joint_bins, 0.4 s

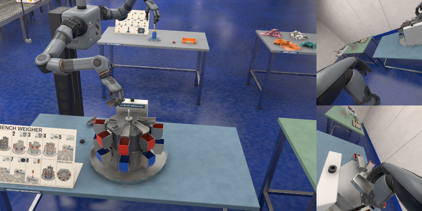R joints -19 61 19 113 43 -70 38, 465 -561 1076, -1 1 -100, 87 -49 -1, 33, tips 17 21 123, 26 70 125, 6 70 125, -13 42 57. L joints 22 72 16 131 90 -94 17, 469 281 1313, 1 1 -100, -86 51 0, 69, tips 17 -4 124, 27 -89 125, 6 -89 125, -13 -40 67. Torso joints 791. Base. Camera 924 -1870 1865, -15 85 -51, 98 20 5

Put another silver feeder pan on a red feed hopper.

156 133 111 59 142 160 94 49 128 128 128 128 128 128 128 128 128 128 128 128 128 128 128 128 128 128 128 184 128 128 128 128 128 128 128 128 128 128 128 128 128 128 128 128
